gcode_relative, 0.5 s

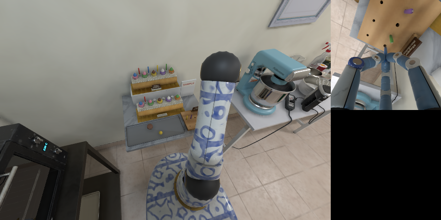R 449 -252 98, 0 0 -100, 100 1 0, 4, tips 0 -10 146, 8 5 147, -8 4 147. Base. Head -14 51. Camera 14 132 723, 61 -16 -78, -25 -97 0

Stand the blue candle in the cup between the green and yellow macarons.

G91 G1 X37.5 Y69.6 Z81.0 A0.1 B0.4 C-0.1 S0.0
